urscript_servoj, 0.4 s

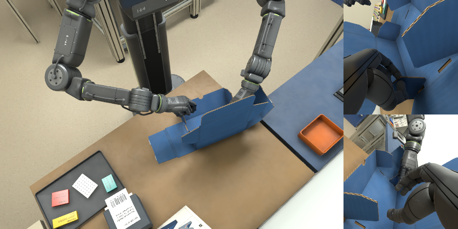R joints 39 46 -54 106 86 -44 -48, 488 -75 111, 24 28 -93, 13 94 31, 32, tips 12 17 105, 20 61 105, 5 62 105, -8 34 55, -18 33 50. L joints 62 44 -89 88 86 -24 -61, 571 116 46, 50 -4 -87, -5 100 -7, 0, tips 14 -35 89, 15 -47 92, 6 -37 53, -9 -36 47, -18 -35 43. Torso joints 802. Base. Camera 893 -281 938, -45 17 -88, 45 89 -6
servoj([0.6835, 0.8029, -0.9420, 1.8437, 1.4994, -0.7642, -0.8420]) # right
rq_move(152) # right
set_thumb([0.012, 0.017, 0.105]) # right
set_index([0.020, 0.061, 0.105]) # right
set_middle([0.005, 0.062, 0.105]) # right
set_ring([-0.008, 0.034, 0.055]) # right
set_little([-0.018, 0.033, 0.050]) # right
servoj([1.0834, 0.7667, -1.5448, 1.5402, 1.5023, -0.4120, -1.0689]) # left
rq_move(255) # left
set_thumb([0.014, -0.035, 0.089]) # left
set_index([0.015, -0.047, 0.092]) # left
set_middle([0.006, -0.037, 0.053]) # left
set_ring([-0.009, -0.036, 0.047]) # left
set_little([-0.018, -0.035, 0.043]) # left
set_torso([0.802])
set_base([0.000, 0.000, 0.0000])

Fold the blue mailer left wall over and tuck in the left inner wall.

servoj([0.5872, 0.7769, -0.9180, 1.7203, 1.6810, -0.7574, -1.2094]) # right
set_index([0.020, 0.062, 0.105]) # right
set_little([-0.017, 0.033, 0.050]) # right
servoj([1.0801, 0.7593, -1.5448, 1.5255, 1.5124, -0.4132, -1.0832]) # left
set_thumb([0.019, -0.053, 0.079]) # left
set_index([0.020, -0.028, 0.076]) # left
set_middle([0.006, -0.037, 0.052]) # left
set_ring([-0.009, -0.035, 0.047]) # left
set_base([0.000, 0.000, -0.0001])
